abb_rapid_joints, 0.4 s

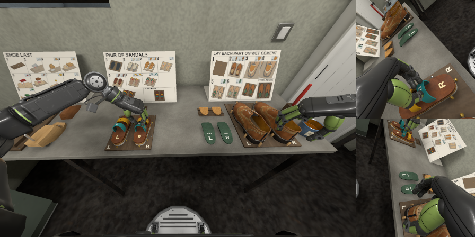R joints 88 98 -64 118 122 -79 -31, 321 -358 1105, 1 1 -100, 58 82 1, 61, tips 15 8 124, 24 85 125, 7 85 125, -10 40 66, -22 40 59. L joints 83 54 -80 96 114 -69 -51, 464 177 990, 1 -1 -100, -4 100 -1, 11, tips 14 -33 124, 24 -61 126, 6 -57 124, -10 -41 60, -22 -41 54. Torso joints 422. Base. Head 0 46. Camera 98 -2 1392, 70 0 -72, 0 -100 0
T_ROB_R: MoveAbsJ [87.9,98.1,-63.7,117.9,121.5,-78.6,-31.1], vmax, fine, tool0;
T_ROB_R: g_MoveTo 61.2;
T_ROB_R: Set_thumb [15.4,8.4,124.0];
T_ROB_R: Set_index [23.7,84.5,125.2];
T_ROB_R: Set_middle [6.6,84.7,124.8];
T_ROB_R: Set_ring [-9.8,39.9,66.4];
T_ROB_R: Set_little [-21.6,39.5,59.3];
T_ROB_L: MoveAbsJ [83.1,53.6,-79.8,95.7,114.0,-69.1,-50.6], vmax, fine, tool0;
T_ROB_L: g_MoveTo 11.3;
T_ROB_L: Set_thumb [14.4,-32.6,124.3];
T_ROB_L: Set_index [23.9,-61.2,125.5];
T_ROB_L: Set_middle [5.8,-56.7,123.8];
T_ROB_L: Set_ring [-9.7,-40.8,60.0];
T_ROB_L: Set_little [-21.6,-40.5,54.1];
Set_torso [421.9];
Set_base [0.0,0.0,0.0];
Set_head [-0.1,46.0];

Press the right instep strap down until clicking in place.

T_ROB_R: MoveAbsJ [88.0,98.1,-63.5,117.9,121.6,-78.8,-31.0], vmax, fine, tool0;
T_ROB_R: g_MoveTo 61.4;
T_ROB_R: Set_thumb [15.5,7.9,123.9];
T_ROB_R: Set_index [23.7,84.6,125.2];
T_ROB_R: Set_middle [6.5,85.3,124.8];
T_ROB_R: Set_ring [-9.9,39.9,66.4];
T_ROB_R: Set_little [-21.4,39.5,59.4];
T_ROB_L: MoveAbsJ [86.0,53.9,-80.9,95.8,115.6,-70.7,-49.9], vmax, fine, tool0;
T_ROB_L: g_MoveTo 4.5;
T_ROB_L: Set_thumb [15.4,-37.6,122.3];
T_ROB_L: Set_index [22.9,-58.1,124.5];
T_ROB_L: Set_middle [5.8,-58.7,123.8];
T_ROB_L: Set_ring [-9.7,-40.8,61.0];
T_ROB_L: Set_little [-20.6,-40.5,55.1];
Set_torso [420.9];
Set_base [-0.1,0.0,0.0];
